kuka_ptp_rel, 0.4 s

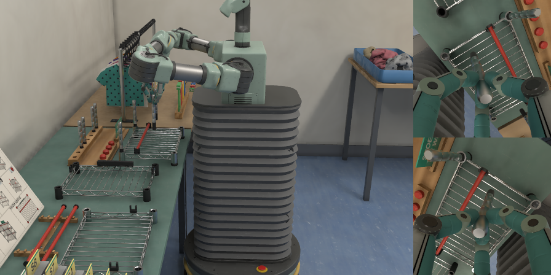R joints 96 45 -84 131 -130 116 48, 411 -180 227, 18 0 -98, -98 0 -18, 10, tips 0 -13 145, 12 7 145, -10 6 145. L joints 103 31 -80 131 -122 120 60, 379 103 277, 18 0 -98, 98 0 18, 10, tips 0 12 145, 11 -6 145, -12 -7 145. Torso joints 275. Base. Camera 82 2046 850, 4 -94 -35, -100 -4 0

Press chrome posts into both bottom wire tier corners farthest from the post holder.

R: PTP_REL {A1 -0.28, A2 0.86, A3 0.81, A4 3.54, A5 0.54, A6 0.68, A7 2.34}
R: GRIP(9.3)
L: PTP_REL {A1 -3.36, A2 0.05, A3 -2.61, A4 1.22, A5 -3.61, A6 -2.00, A7 1.90}
L: GRIP(10.8)
